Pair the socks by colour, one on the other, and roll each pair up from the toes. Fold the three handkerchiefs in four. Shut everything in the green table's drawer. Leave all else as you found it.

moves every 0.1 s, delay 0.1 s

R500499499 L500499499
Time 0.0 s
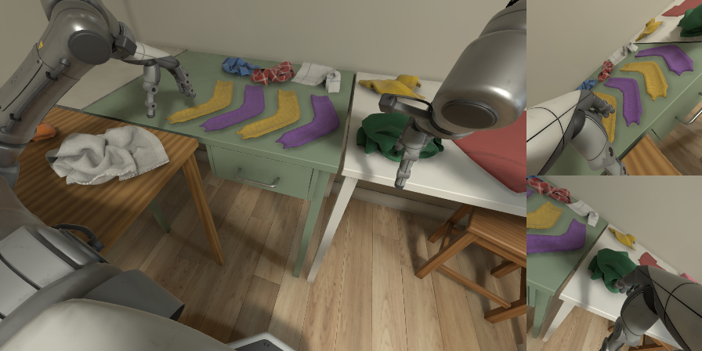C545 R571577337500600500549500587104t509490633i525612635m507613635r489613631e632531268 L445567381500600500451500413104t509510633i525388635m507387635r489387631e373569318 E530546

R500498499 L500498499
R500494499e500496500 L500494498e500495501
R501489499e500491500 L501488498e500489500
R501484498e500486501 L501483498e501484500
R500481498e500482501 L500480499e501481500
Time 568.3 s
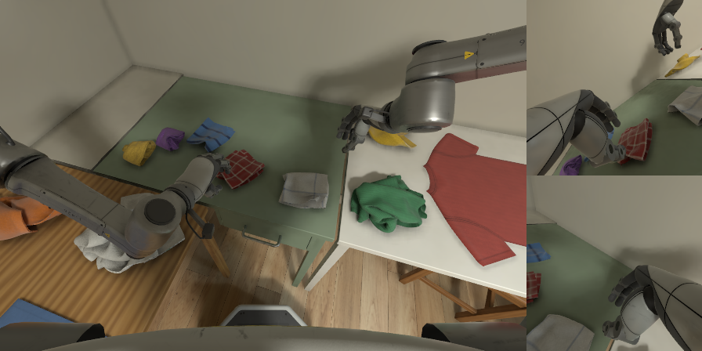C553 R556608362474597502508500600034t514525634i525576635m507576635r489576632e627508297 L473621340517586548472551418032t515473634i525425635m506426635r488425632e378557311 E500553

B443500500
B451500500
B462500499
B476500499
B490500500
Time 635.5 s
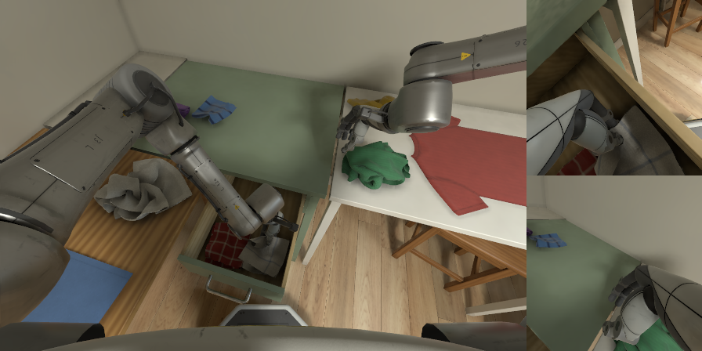C553 R555610362474597502509500600034t514525634i525576635m507576635r489576632e626508300 L505679320482590459465456418000t518455633i526442636m506443635r489441632e441562337 E500553

L499499499512500494500t496522501i499481499r500482500
L499499500513500494500t497515501i499487499m500489500r500492498e487517496
L499498501513500494500t499505500i499496499r500499498
L499498501513500494500
L499499501513500495500t500499500
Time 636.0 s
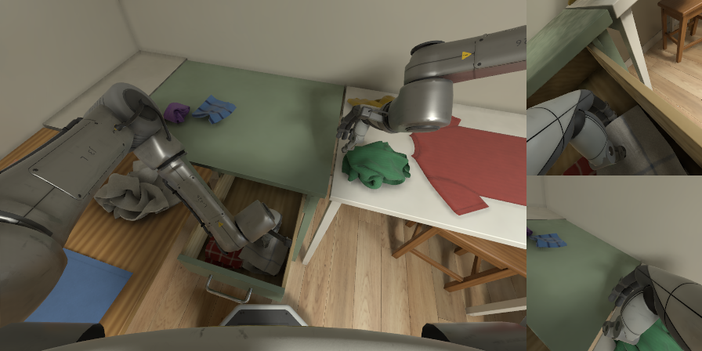C553 R555609362474597502509500600034t514525634i525576635m507576635r489576631e626508300 L506678321492598481461480410035t514475634i525424635m506424635r489424631e434570334 E500553

L498499501513500495500
L498499502513500494500e485523491
L498499503512500494500e481526489
L498499504510500495500
L498499506508500497500
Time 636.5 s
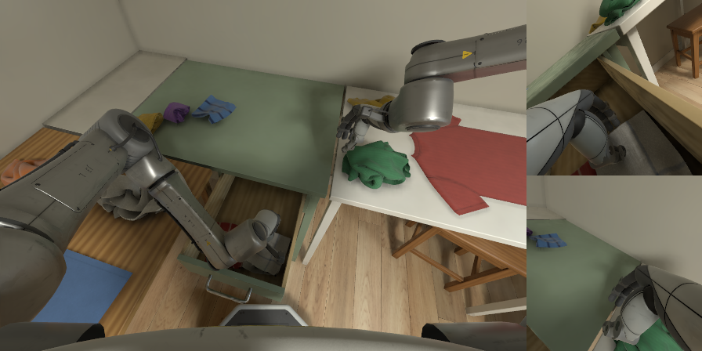C553 R555609362474597502509500600034t514525634i525576635m507576635r489576632e626508300 L506678324502600503460504408034t515474634i524424635m506424635r489424631e427581330 E500553

L498499508505500498500
L498499509
L498499509501500499500
L499499508
L499498507
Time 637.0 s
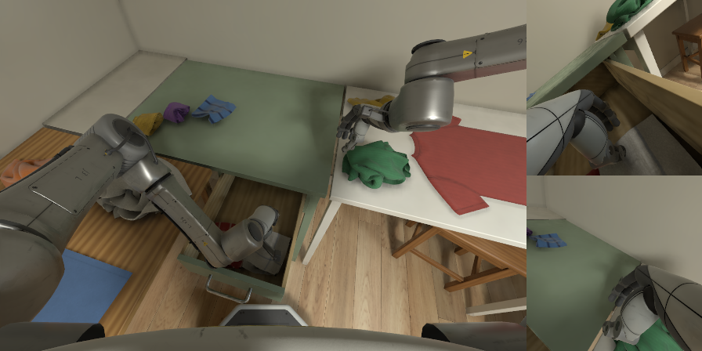C553 R555609362474597502509500600034t514525634i525576635m507576635r489576632e626508300 L505677329504600508460509409034t515474634i524424635m506424635r489424631e425581330 E500553

L499495506
L498490504e500489504
L496483502498500501500
L495478499497500502500
L495475497497500502500
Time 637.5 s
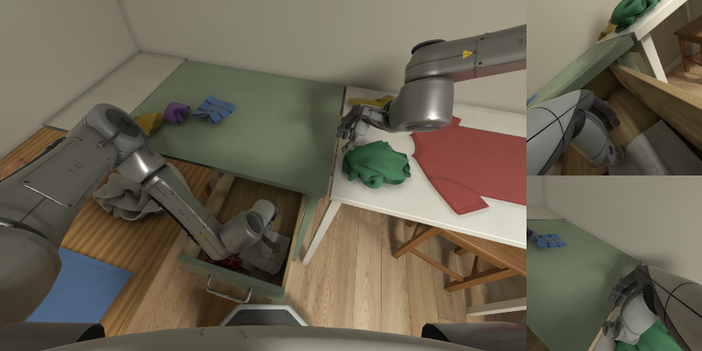C553 R555609362474597502509500600034t514525634i525576635m507576635r489576631e626508300 L504671331503600506460506408034t515474634i524424635m506424635r489424631e423574332 E500553

L494475497496500501500e495476505
L494476498496500501500e496475505
L494479498497500502500e497476505
L496488498
hold
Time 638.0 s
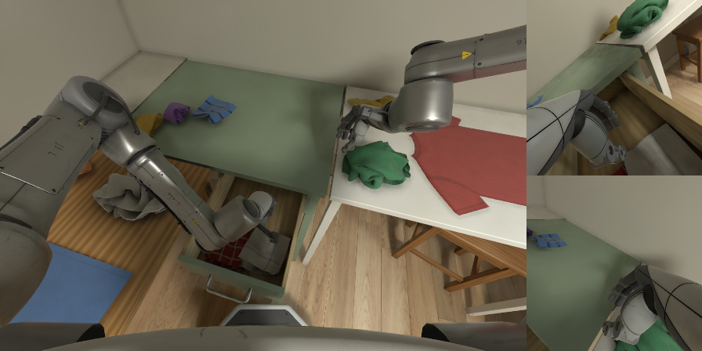C553 R555609362474597502509500600034t514525634i525576635m507576635r489576631e626508300 L501661330500600501460501408034t515474634i524424635m506424635r489424631e421564334 E500553

hold
L499480500501500499500t500502500i500498500m500498500r500498500
L497460502502499499500e492471503
L494453503503499499500e490463503
L493458504503499499500e487468500
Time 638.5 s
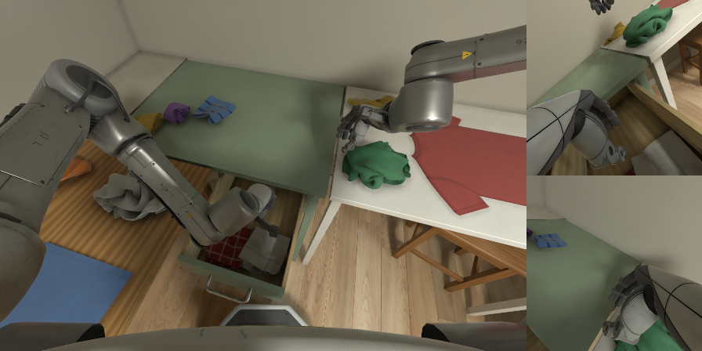C553 R555609362474597502509500600034t514525634i525576635m507576635r489576631e626508300 L500648331501600503461503408038t514476634i525422635m506422635r489422631e418554335 E500553

L492464506503499499500e485472498
L490469508503499499500e486473497
L487476510504499498500e482479496
L484479514505499498500
L480482520505499498500
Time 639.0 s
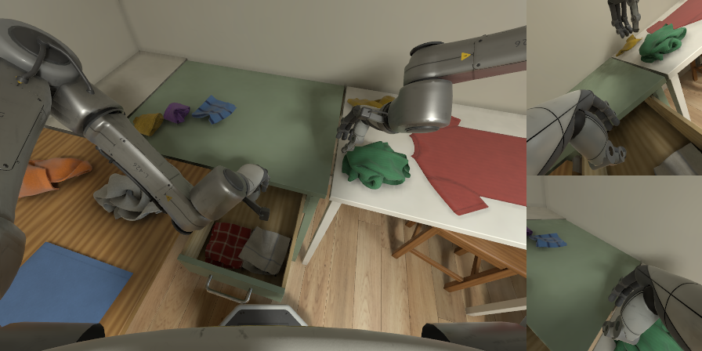C553 R555609362474597502509500600034t514525634i525576635m507576635r489576632e626508300 L494633337504599510463511408038t514476634i525422635m506422635r489422631e409542333 E500553

L477483525505500498500
L473484530505500498500e467482484
L470486533505499498500e466483482
L469487536505499498500e467488480
L469488538505499498500e469491480
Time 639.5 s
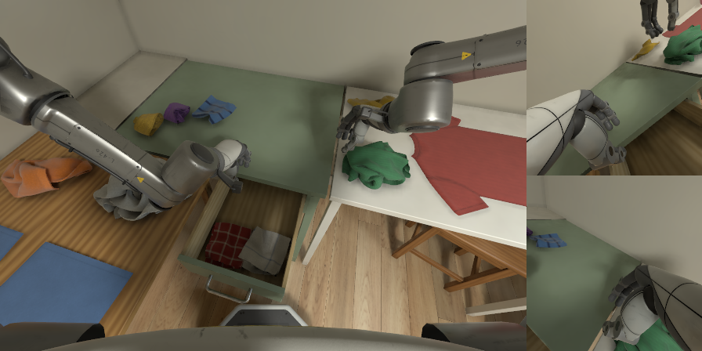C553 R556609362474597502509500600034t514525634i525576635m507576635r489576631e626508300 L481624354507598519464520409038t514476634i525422635m506422635r489422631e392534324 E500553

L469489539506499498500e472495481
L469492538506499498500e476497483
L471495537506499498500e481502486
L474497535505499498500e485505489
L476499533505499498500e487508491
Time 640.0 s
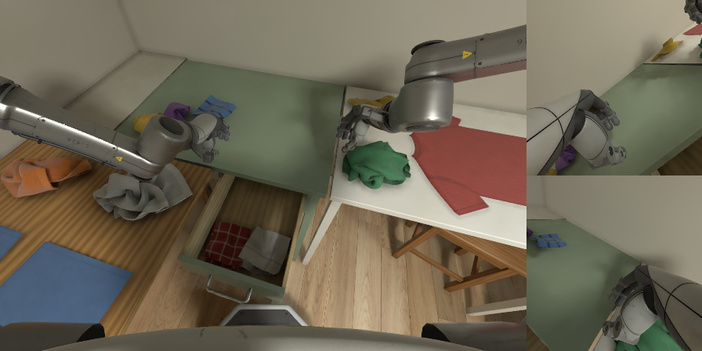C553 R556609362474597502509500600034t514525634i525576635m507576635r489576631e627508300 L465621375510595528467530411038t514476634i525422635m506422635r489422631e381533315 E500553

L479500531505499498500e491511494
L480503531505499498500e493514496
L481504532505500498500e495519497
L481507531505500498500e496521498
L482509531505499498500
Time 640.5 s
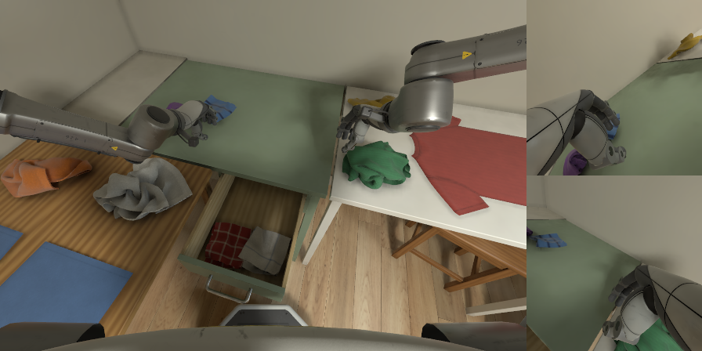C553 R556609362474597502509500600034t514525634i525576635m507576635r489576631e627508300 L455623392513592536468538413038t514476634i525422635m506422635r489422631e377539312 E500553

L483510531505499498500
L484512532505500498500
L484514532505500498500e503535501
L485517532505499498500e506538501
L487518531505499498500e508544500
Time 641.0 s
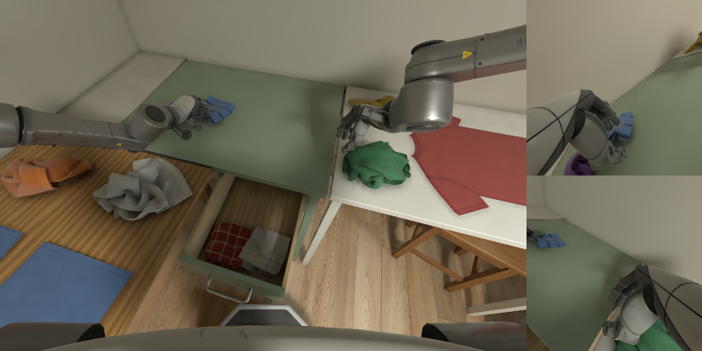C553 R556609362474597502509500600034t514525634i525576635m507576635r489576632e627508300 L446630410516589543470546416038t514476634i525422635m506422635r489422631e377556312 E500553

L488518529505499498500e510548499
L491512518
hold
L501498499501500500500
hold
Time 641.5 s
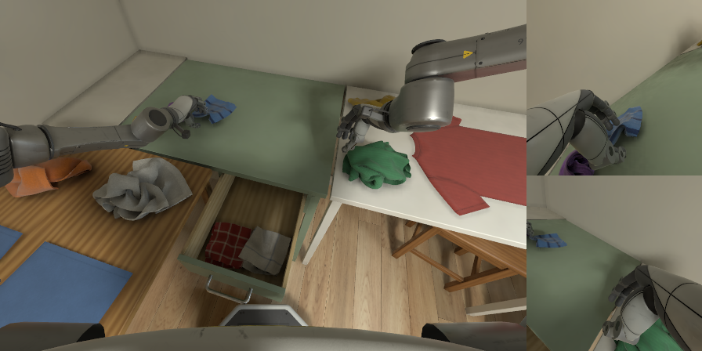C553 R556609362474597502509500600034t514525634i525576635m507576635r489576632e627508300 L443636419517587547471550418038t514476634i525422635m506422635r489422631e379568311 E500553

L501499500
L500500508501502500500
L499501516502503500500
L498503518501503500500
L499504516501503499500
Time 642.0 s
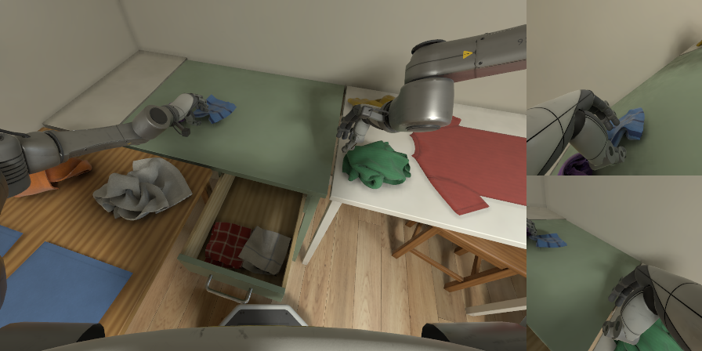C553 R556609362474597502509500600034t514525634i525576635m507576635r489576632e627508300 L443636425519586547468551420038t514476634i525422635m506422635r489422631e383578311 E500553

L501506514
L503508512
L507506513
L507506512
L506503512
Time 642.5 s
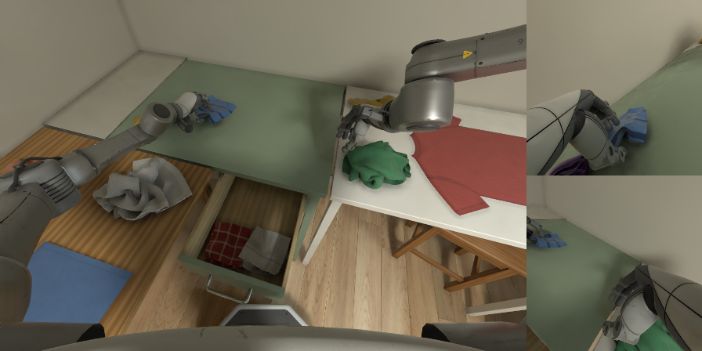C553 R556609362474597502509500600034t514525634i525576635m507576635r489576632e627508300 L444641432520586547467552421038t514476634i525422635m506422635r489422631e394593311 E500553

L506501512
L506499512
L506500510
L504499506t500501501
hold
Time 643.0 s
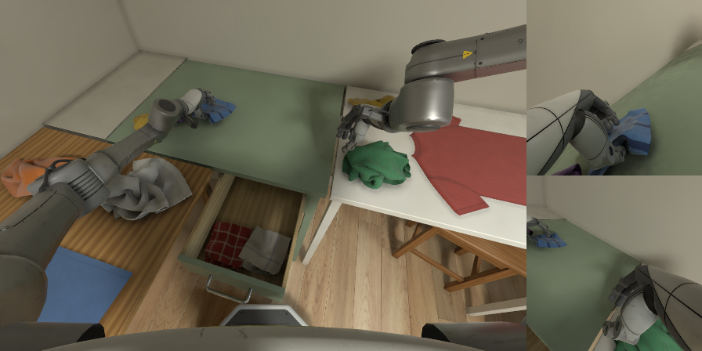C553 R556609362474597502509500600034t514525634i525576635m507576635r489576632e626508300 L447641439520586547467552421037t514475634i525422635m506422635r489422631e403596314 E500553

L500499499t500502501
hold
Lt500499500m500501500r500502500
L500499499t501495500i500503501m500504501r500505500
L501498499
Lt501496500i500504500m500505500r500505500
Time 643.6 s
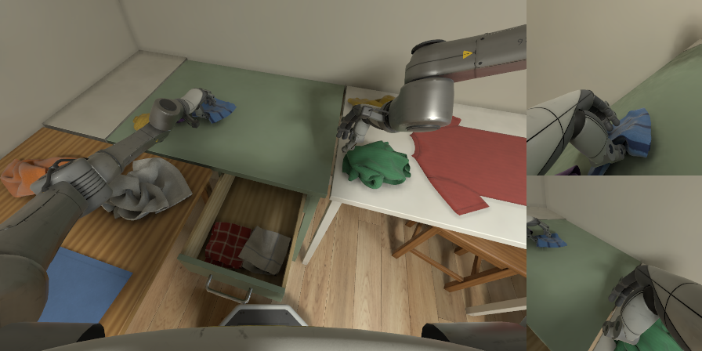C553 R556609362474597502509500600034t514525634i525576635m507576635r489576632e626508300 L447642439520586548468552421030t515471634i525424636m506425636r489426631e404596314 E500553

L501495497t501496500i500506500m500506500r500505500
Li500506500m500506500r500505500
L501497497t501496500i500505500m500505500r500505500
L501498497t501496500i500506500m500506500r500505500
L500498497t501496500i500506500m500506500r500505500
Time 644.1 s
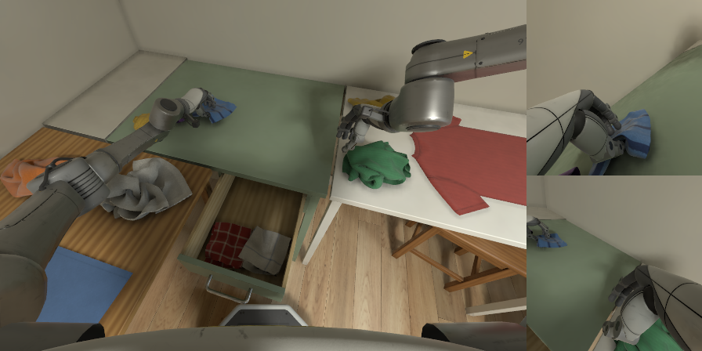C553 R556609362474597502509500600034t514525634i525576635m507576635r489576632e627508300 L448641438520586548468552421016t516465634i525433636m506434636r489434631e402595314 E500553

L499499496t501496500i500506500m500506500r500505500
L499500495t501496500i500506499m500506499r500505500
L498500496t501496500i500506499m500506499r500505500
L498500496t501496500i500505500m500505500r500505500
L499500496t501496500i500504500m500504500r500505500
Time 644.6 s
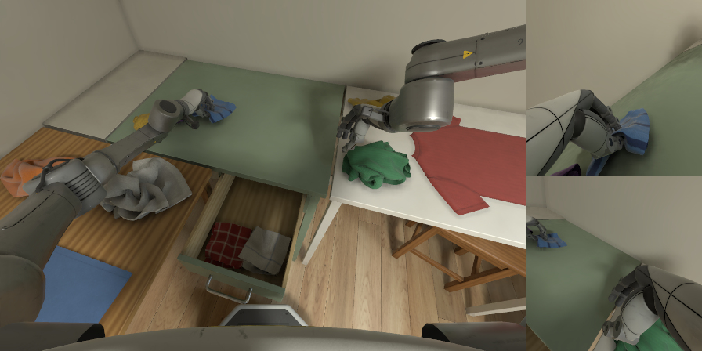C553 R556609362474597502509500600034t514525634i525576635m507576635r489576632e627508300 L447642437520586548468552421001t517460634i525442635m506443635r489442631e401596313 E500553

L499499496t501495500i500505500m500505500r500505500
L500499496t501494499i500506499m500506499r500505500
L500499496t501496499i500504499m500502499
Lt502480494i497511496m500506497
Lt504466485i495518492m499510494
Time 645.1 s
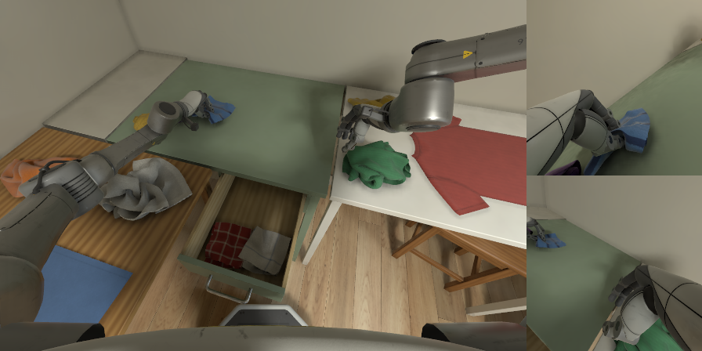C553 R556609362474597502509500600034t514525634i525576635m507576635r489576631e627508300 L447642436520585548468552421000t517460635i525444636m507444636r489448631e400596312 E500553

L500499499t506457477i494524488m499514492
Lt506458477
Lt506458478
Lt506459478
Lt505460479
L500498497t505460479
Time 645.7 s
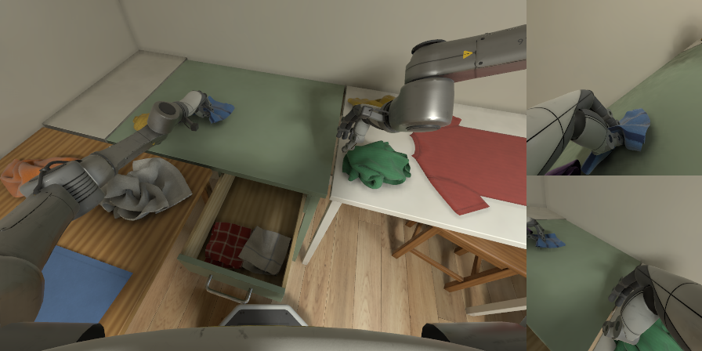C553 R556609362474597502509500600034t514525634i525576635m507576635r489576632e626508300 L447642436520586548468552421000t517457635i525443636m504445636r489448631e400596312 E500553

L501497497t505460479
Lt505460479
Lt505460479
Lt505460479
Lt505460479
L501494501499500501500t505460479
L503487504497501502500t505460479
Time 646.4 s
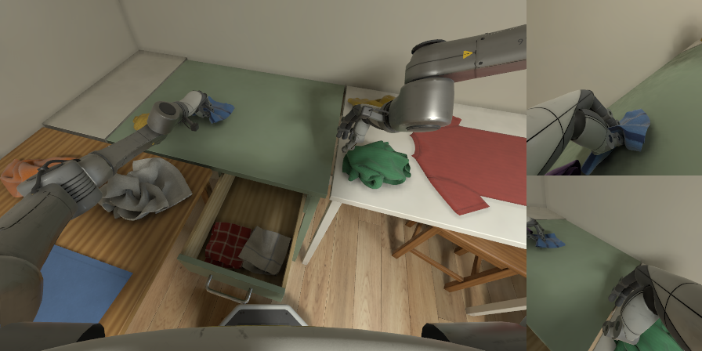C553 R556609362474597502509500600034t514525634i525576635m507576635r489576632e627508300 L447642436520586548468552421000t517457635i525443636m504445636r489448631e399594313 E500553

L503481506495502502500t505460479
L503480506494502502500t505460479e505472518
L502480505494501503500t505460479e505472516
L502479503494501503500t505460479
L502478501493503503500t505460479
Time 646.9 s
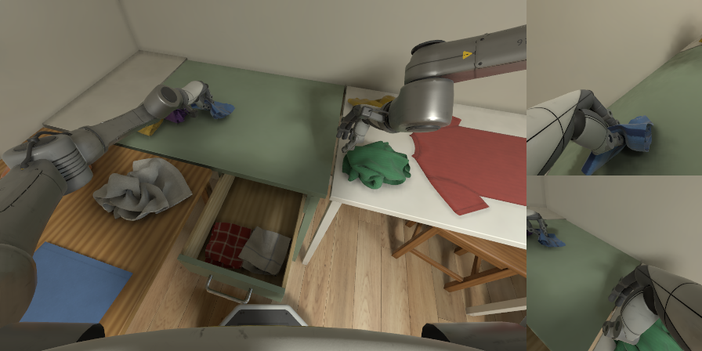C553 R556609362474597502509500600034t514525634i525576635m507576635r489576631e626508300 L448633439517590539464543417000t517457635i525443636m504445636r489448631e399578321 E500553

L502476500493504503500t505460479
L503475498493505503500t505460478
L505474496493506504500t505460478
L506475495493506504500t505460479
L507477495493505504500t505460479
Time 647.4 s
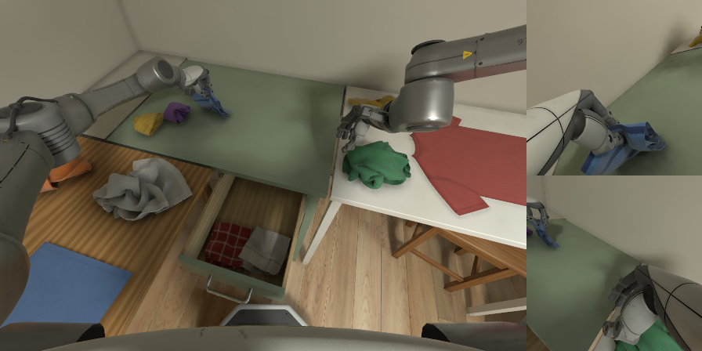C553 R556609362474597502509500600034t514525634i525576635m507576635r489576631e627508300 L450622438514595526454530416000t517457635i525443636m504445636r489448631e400565326 E500553

L508480494494507504500t505460479
L509483492495511503500t505460479
L509485489496514503500t505460479
L510486485497515503500t505460479
L511486482497515503500t505461479
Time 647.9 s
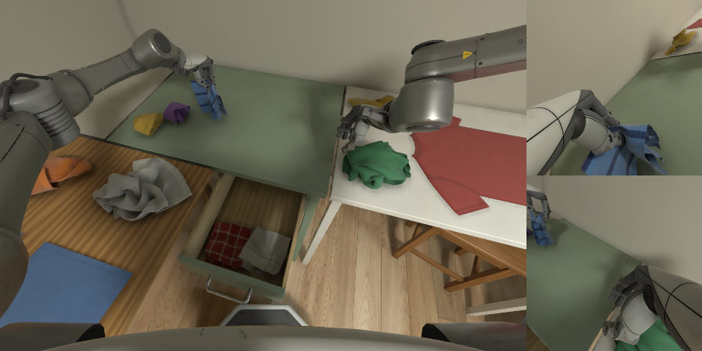C553 R556609362474597502509500600034t514525634i525576635m507576635r489576632e626508300 L454613434511598515438519424000t517456635i525443637m504445636r489448631e403560328 E500553

L513488479497515503500t505461479
L514489477497514503500t505461479
L515490474497514503500t505461479
L515492472496515503500t505461479
L516494470496515503500t505461479
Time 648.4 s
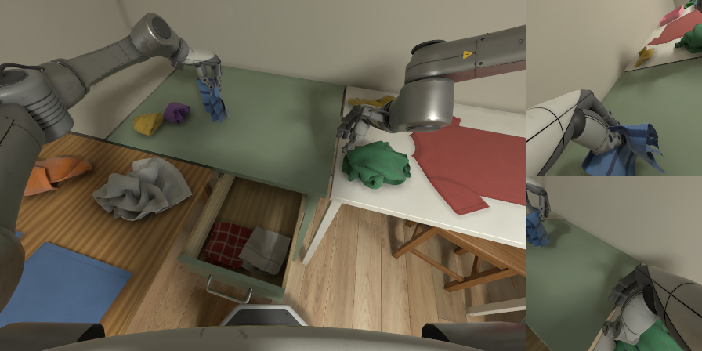C553 R556609362474597502509500600034t514525634i525576635m507576635r489576632e626508300 L461607422508599507419511443000t517456635i525443637m504445636r489448631e401556328 E500553

L514496476497511502500t505461479
L507498487t505461479
Lt505461479
Lt505461479
Lt505461479
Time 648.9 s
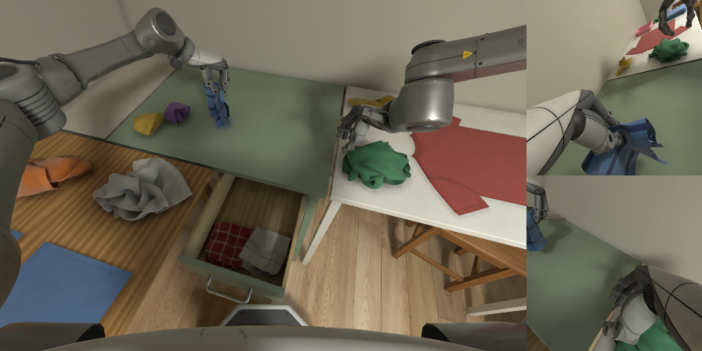C553 R556609362474597502509500600034t514525634i525576635m507576635r489576632e626508300 L466606415506600503412507453000t517456635i525443637m504445636r489448631e400555328 E500553

L500499498500501500500t505461479
Lt505461479
L499499499500500500500t505461479
L499499499t505461479
Lt505461479
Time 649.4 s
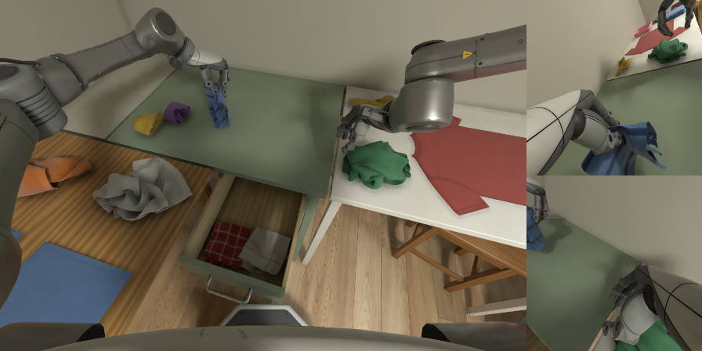C553 R556609362474597502509500600034t514525634i525576635m507576635r489576631e626508300 L466606415507600503412507454000t517456635i525443637m504445636r489448631e400555328 E500553

Lt505461479
Lt505461479
Lt505461479
Lt505461479
Lt505461479
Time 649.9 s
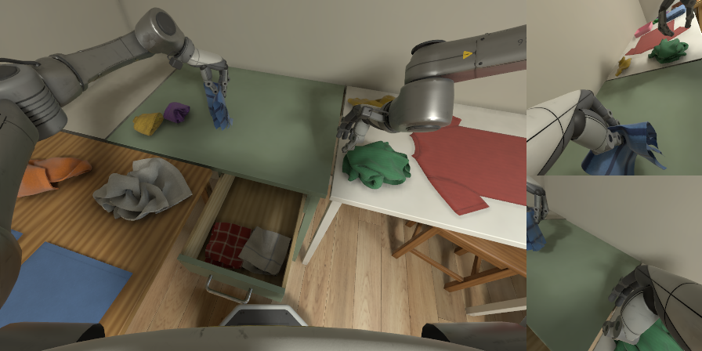C553 R556609362474597502509500600034t514525634i525576635m507576635r489576632e626508300 L466606415507600503412507454000t517456635i525443637m504445636r489448631e400555328 E500553

Lt505461479
L502499495500501500500t505461479
L511499478500505501500t505461479
L522499460500510502500t505461479
L527500451500512502500t505461479
L527500451499513501500t505461479
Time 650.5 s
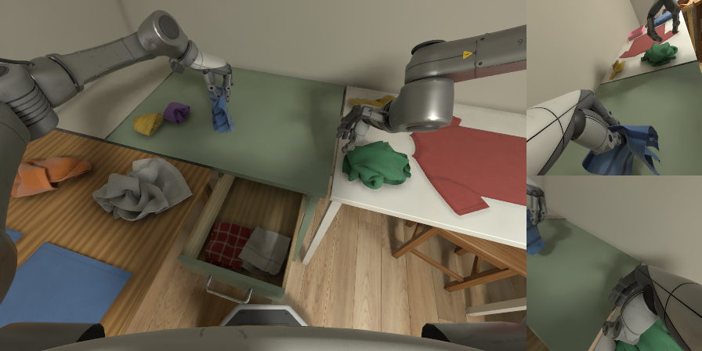C553 R556609362474597502508500600034t514525634i525576635m507576635r489576632e627508300 L472607404505600503408506462000t517456635i525443637m504445636r489448631e395553325 E500553

L526501452498513501500t505461479
L525502454498513502500t505461479
L525502455499513502500t505461479
L524502457499513501500t505461479
L523502458499513501500t505461479
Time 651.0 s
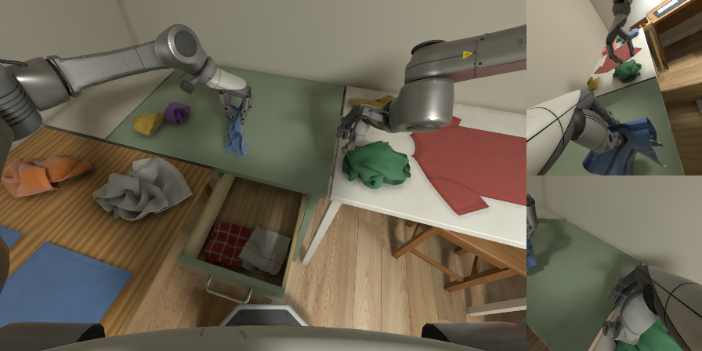C553 R556609362474597502509500600034t514525634i525576635m507576635r489576632e626508300 L485608380502600501401502484000t517456635i525443637m504445636r489448631e393552324 E500553

L522502460499513502500t505461479
L522502461499512502500t505461479
L521503461499510501500t505461479
L520504461500508501500t505461479
L520504461500508501500t505461479
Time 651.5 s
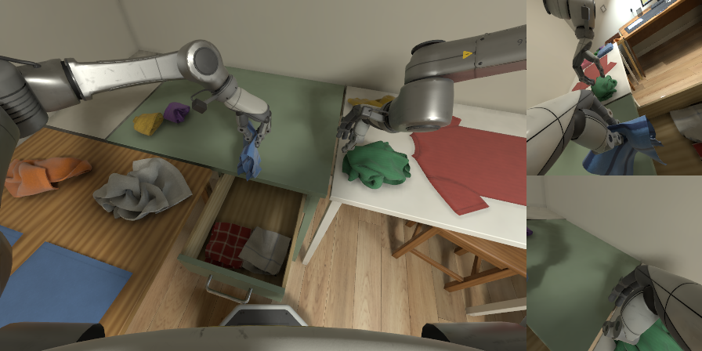C553 R555609362474597502509500600034t514525634i525576635m507576635r489576631e626508300 L496610359499600500400499505000t517456635i525443637m504445636r489448631e396551326 E500553

L519505462499508501500t505461479
L518506465499508501500t505461479
L517506468500508501500t505461479
L517507471500508501500t505461479
L515508477500508501500t505461479
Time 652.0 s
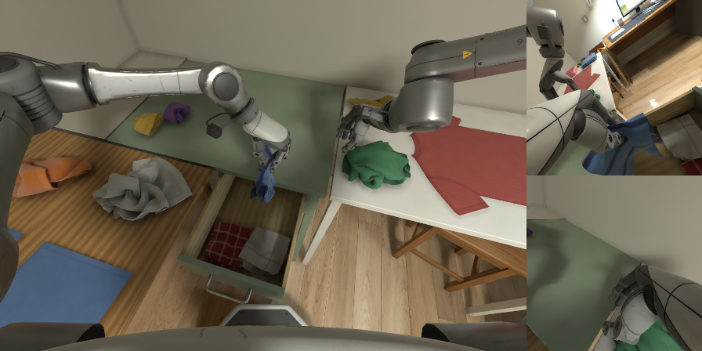C553 R555609362474597502509500600034t514525634i525576635m507576635r489576632e626508300 L506613341497600501402496520000t517456635i525443637m504445636r489448631e403552330 E500553

L514509483500508501500t505461479
L513513488500505501500t505461479
L513517491t505461479
L512521492t505461479
L510525493500500501500t505461479
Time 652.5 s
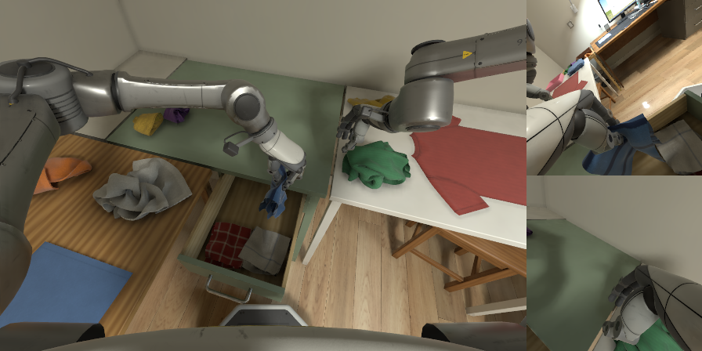C553 R555609362474597502509500600034t514525634i525576635m507576635r489576632e626508300 L514621334495600501404495528000t517456635i525443637m504445636r489448631e411557332 E500553

L509530494t505461479
L508534495t505461479
L506537496501500500500t505461479
L504536497t505461479
L501522497t505461479
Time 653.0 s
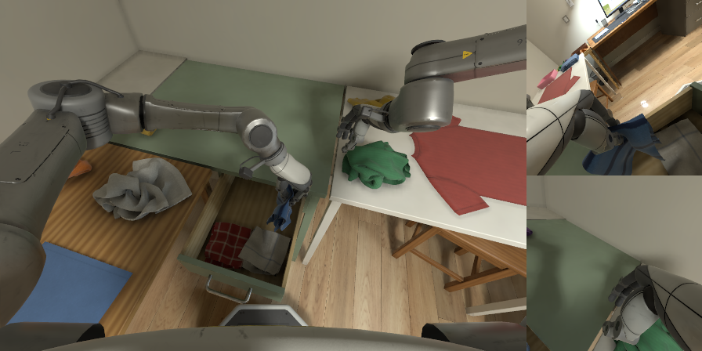C553 R555609362474597502509500600034t514525634i525576635m507576635r489576632e626508300 L519639332493600501404493529000t517456635i525443637m504445636r489448631e417568332 E500553

L499507498t505461479
L499499499t505461479
Lt505461479
Lt505461479
Lt505461479
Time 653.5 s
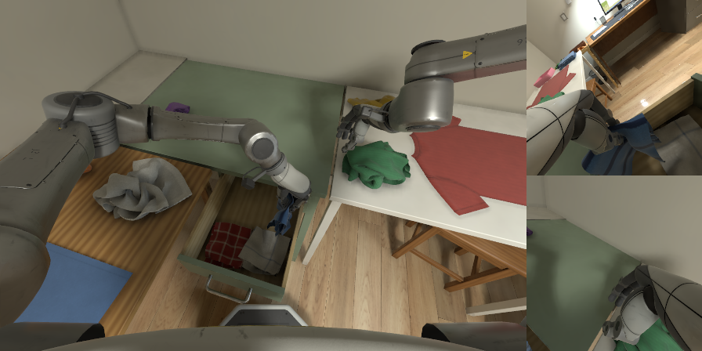C553 R555609362474597502509500600034t514525634i525576635m507576635r489576631e626508300 L519643331494600502404493528000t517456635i525443637m504445636r489448631e417569332 E500553

L499499500t505461479
L498500500t505461479
Lt505461479
Lt505461479
Lt505461479
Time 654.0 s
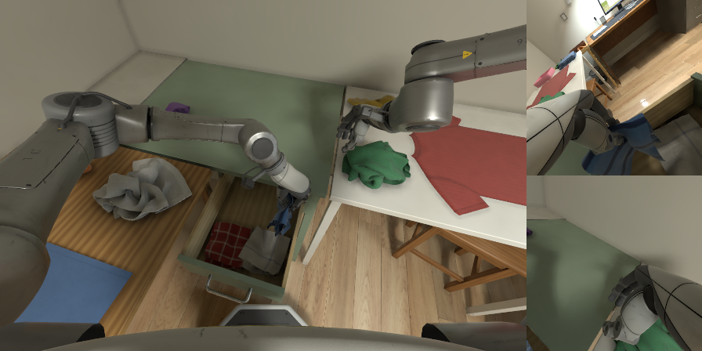C553 R555609362474597502509500600034t514525634i525576635m507576635r489576631e626508300 L519643332494600502404493528000t517456635i525443637m504445636r489448631e417569332 E500553

Lt505461479
Lt505461479
L501501500t505461479
L506509502502501499500t505461479
L509516504504501498500t505461479
L508518504505500497500t505461479
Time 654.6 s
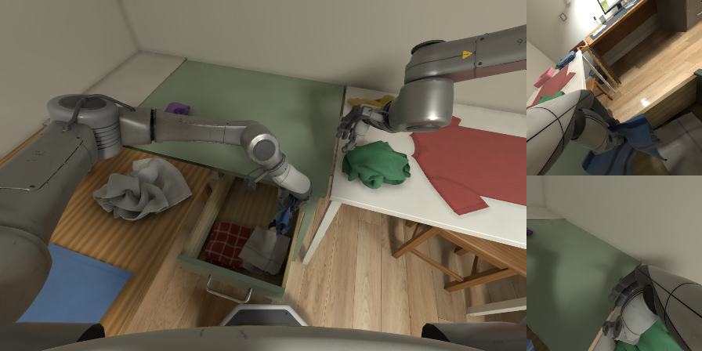C553 R555609362474597502509500600034t514525634i525576635m507576635r489576632e626508300 L521647333495600504405494529000t517456635i525443637m504445636r489448631e420572332 E500553

L504516504504500497500t505461479
L498513503504500496500t505461479
L494511503503500496500t505461479
L490511504503500495500t505461479
L488510506502500495500t505461479
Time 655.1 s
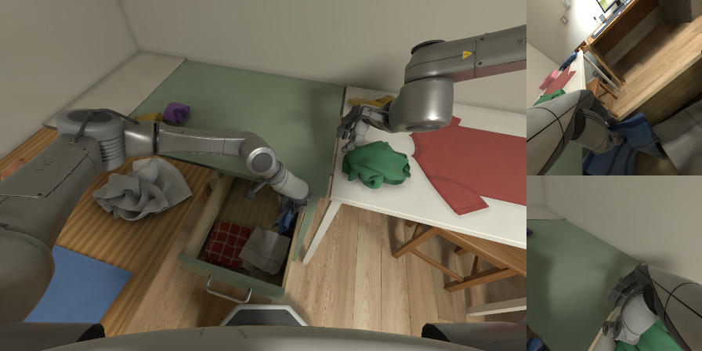C553 R555609362474597502508500600034t514525634i525576635m507576635r489576631e626508300 L521654336501599510404498529000t517456635i525443637m504445636r489448631e416578329 E500553

L486510506502500496500t505461479
L484510506501500497500t505461479
L483510506501500498500t505461479
L482512506501500498500t505461479
L481514506500500497500t505461479
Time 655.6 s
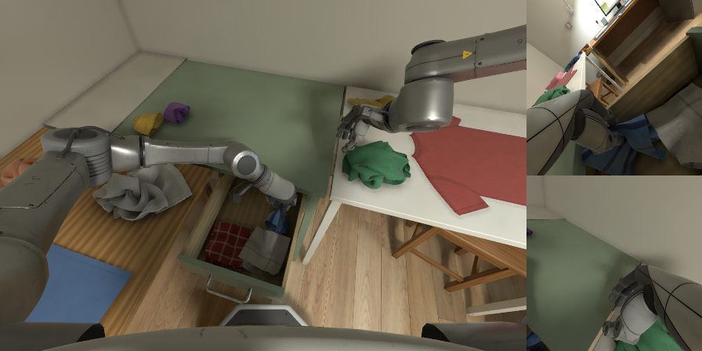C553 R555609362474597502509500600034t514525634i525576635m507576635r489576631e626508300 L513660340507599512404503529000t517456635i525443637m504445636r489448631e408584323 E500553

L481516507500500497500t505461479
L482517506501500498500t505461479
L483517506501500498500t505461479
L484517505500500498500t505461479
L485516505t505461479
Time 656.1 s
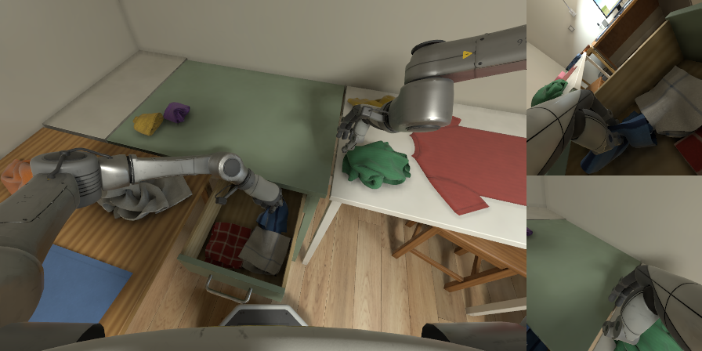C553 R556609362474597502509500600034t514525634i525576635m507576635r489576632e626508300 L504670343511599512405508529000t517456635i525443637m504445636r489448631e402593316 E500553

L486514505500500499500t505461479
L487513504t505461479
L488512503500500499500t505461479
L489509503t505461479
L490508502500500499500t505461479
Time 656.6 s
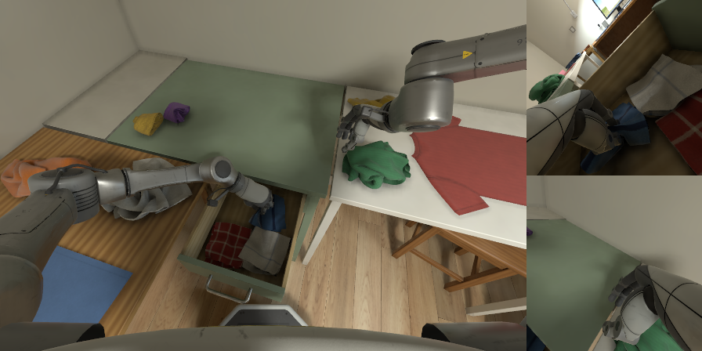C553 R556609362474597502509500600034t514525634i525576635m507576635r489576632e626508300 L497677346513598511405509529000t517456635i525443637m504445636r489448631e399599311 E500553

L492505502t505461479
L495503501500500499500t505461479
Lt505461479
Lt505461479
Lt505461479
